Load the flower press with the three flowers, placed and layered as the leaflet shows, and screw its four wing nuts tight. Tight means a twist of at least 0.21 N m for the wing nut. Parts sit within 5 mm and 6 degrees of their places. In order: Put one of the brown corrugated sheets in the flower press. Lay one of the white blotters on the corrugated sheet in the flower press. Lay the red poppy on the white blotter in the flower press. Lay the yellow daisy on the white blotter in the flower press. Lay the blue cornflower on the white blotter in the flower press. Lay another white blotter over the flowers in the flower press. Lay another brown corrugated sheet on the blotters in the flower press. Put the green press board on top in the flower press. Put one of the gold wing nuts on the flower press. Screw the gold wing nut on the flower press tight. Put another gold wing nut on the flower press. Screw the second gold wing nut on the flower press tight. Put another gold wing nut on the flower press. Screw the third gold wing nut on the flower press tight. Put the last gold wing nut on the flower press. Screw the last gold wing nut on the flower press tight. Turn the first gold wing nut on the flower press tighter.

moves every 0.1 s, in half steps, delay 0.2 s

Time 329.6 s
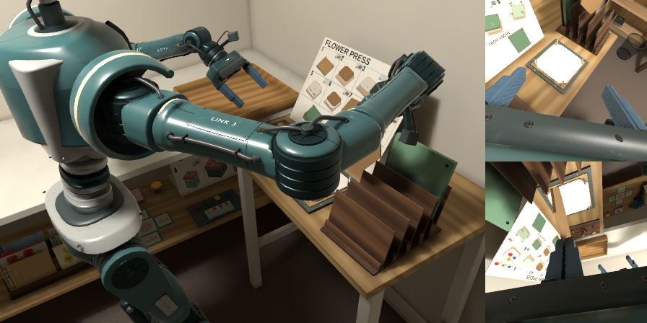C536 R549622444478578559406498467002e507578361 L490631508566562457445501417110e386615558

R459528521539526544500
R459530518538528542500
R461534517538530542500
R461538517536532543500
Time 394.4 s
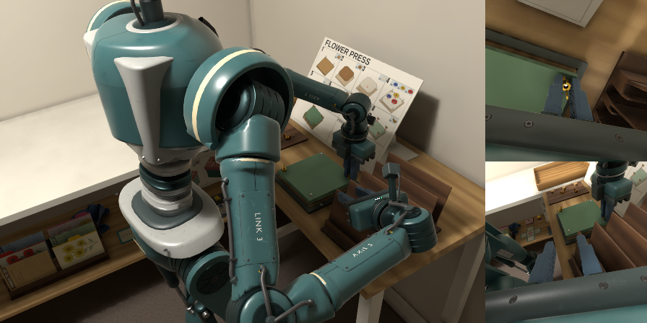C536 R537649421471538588595500532032e487628337 L552684479500600501547501412012e486609506

L498500501500618500500
L498500501500618500500
L498500501500620500500
L498500501500620500500
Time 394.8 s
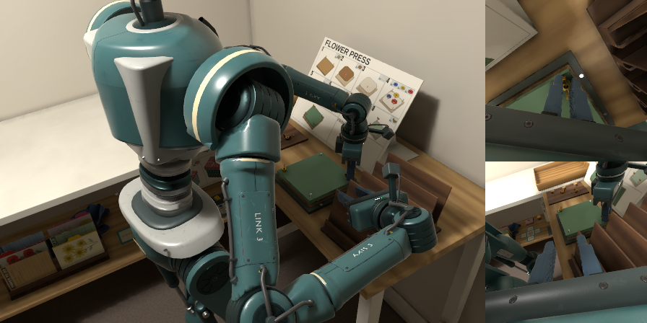C536 R537649421471538588595500532032e487628337 L552684479500600501460501408012e486607507

L498500501500604500527
L498500501500520500500
L498500501500430500500
L500498500500388500500
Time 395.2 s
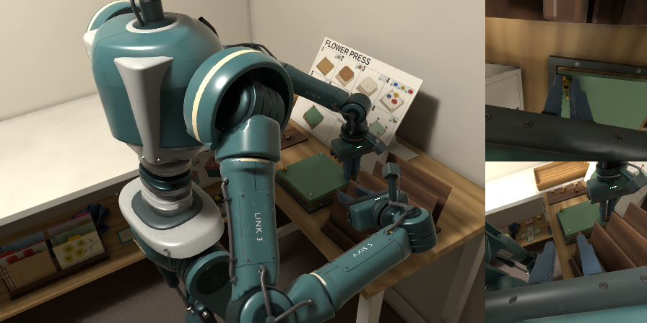C536 R537649421471538588595500532032e487628337 L552684479500600501405501470013e487606507

L500500500500380500500e496512498
L500500500500380500500
L500500500500382500500
L501500502500382500500
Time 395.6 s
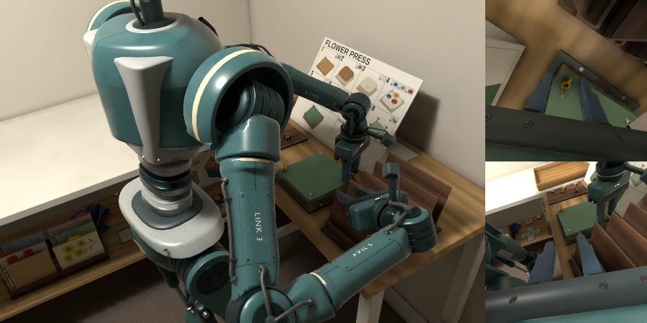C536 R537649421471538588595500532032e487628337 L552684479500600501445501416039e486607507

L500500500500380500500
L500500500500380500500
L500500500500382500500
L501500502500380500500
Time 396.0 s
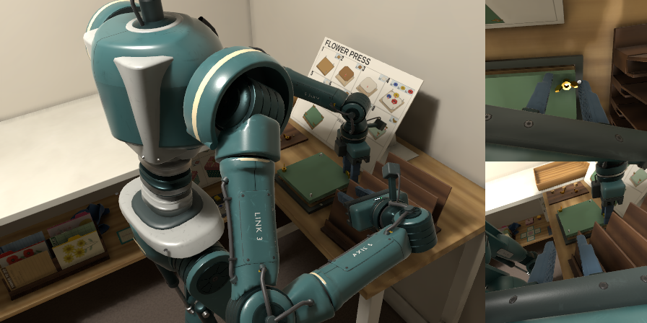C536 R537649421471538588595500532032e487628337 L552684479500600501531501405039e486608507

L500500500500380500462
L500500500501382502500
L500500500500390500500
L500500500500432500500
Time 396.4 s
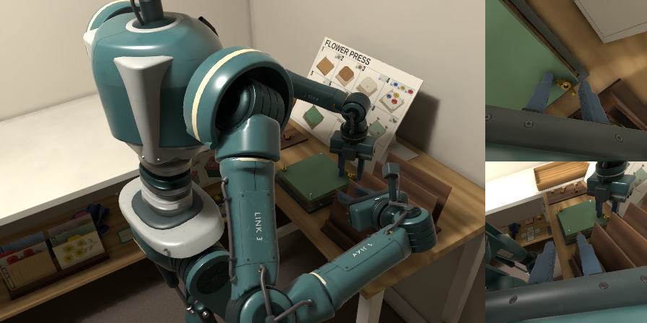C536 R537649421471538588595500532032e487628337 L552684479501600501594500465037e485610507

L500500500500474500500
hold
hold
L500500500500502500500
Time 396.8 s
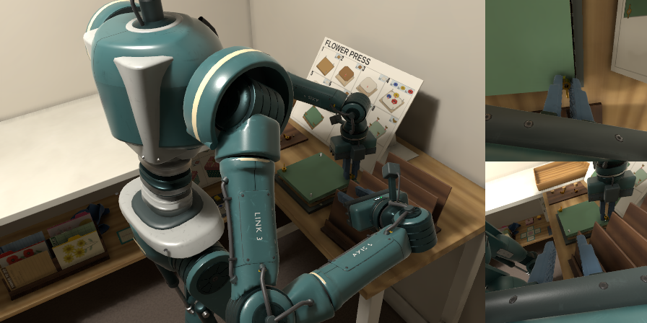C536 R537649421471538588595500532032e487628337 L552684479500600501598500518012e485611506

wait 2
L500500500500550500500
L500500500500600500500
L500500500500616500500
L500500500500618500500
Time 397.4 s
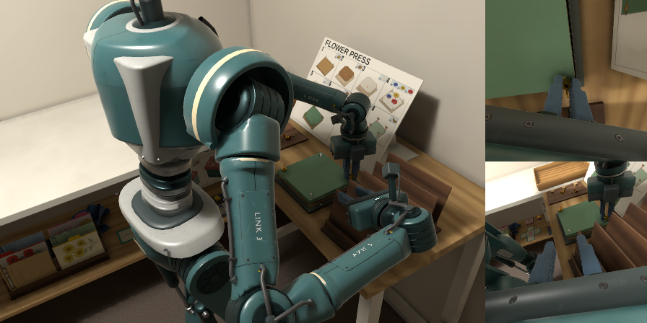C536 R537649421471538588595500532032e487628337 L552684479500600501600500502012e485611506

L500500500500618500500
L500500500500620500500
L500500500500620500500
L500500500500620500500
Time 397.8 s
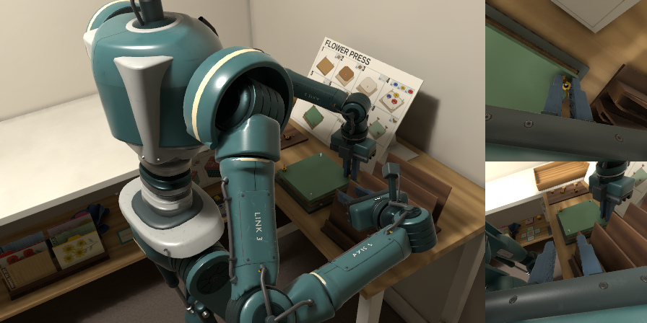C536 R537649421471538588595500532032e487628337 L552684479500600501566501424012e486609507

L500500500500620500500
L499500498500620500500
L499500498500618500500
L499500498500618500500
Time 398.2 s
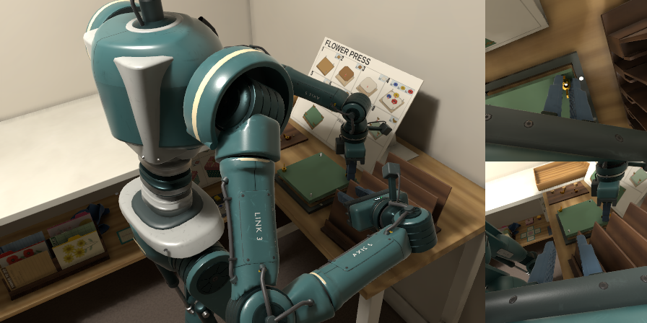C536 R537649421471538588595500532032e487628337 L552684479500600501481501402012e486607507

L500500500500620500500
L500500500500604500527
L500500500500520500500e498506501
L500500500500430500500
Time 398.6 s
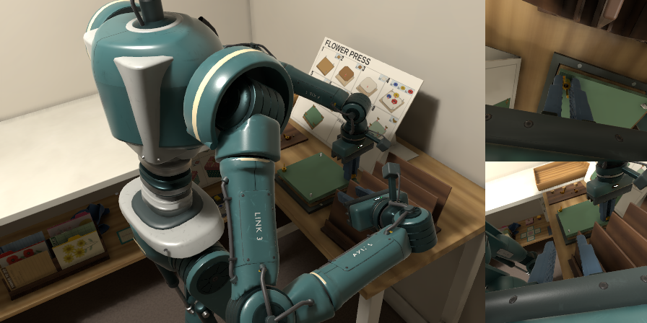C536 R537649421471538588595500532032e487628337 L552684479500600501411501453012e487605507

L498500501500388500500
L500500500500380500500
L500500500500380500500
L500500500500380500500
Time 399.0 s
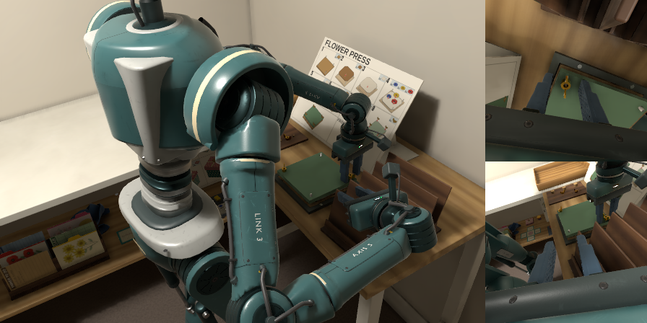C536 R537649421471538588595500532032e487629337 L552684479500600501427501431039e486607507

L501500502500380500500
L501500502500380500500
L500500500500380500500
L500500500500380500500
